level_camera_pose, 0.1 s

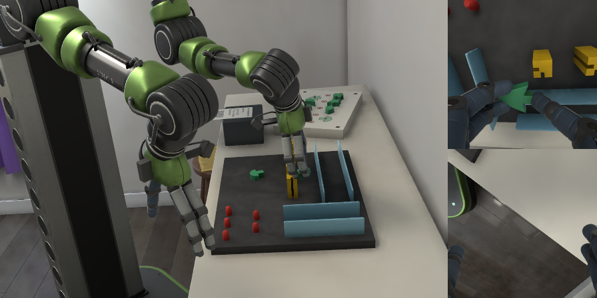R -128 482 755, 0 100 0, 63 0 -78, 126, tips 0 -75 146, 12 74 147, -12 74 147. L 108 556 1054, 12 98 -14, 27 10 96, 20, tips 0 17 144, 12 -19 146, -12 -20 146. Base. Camera 656, -4 42 90, 99 11 0
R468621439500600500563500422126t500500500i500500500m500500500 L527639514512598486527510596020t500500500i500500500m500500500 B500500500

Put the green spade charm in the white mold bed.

R468620439500600500563500422126 L529638524526593474500526596004t500485494i500514495m500514496
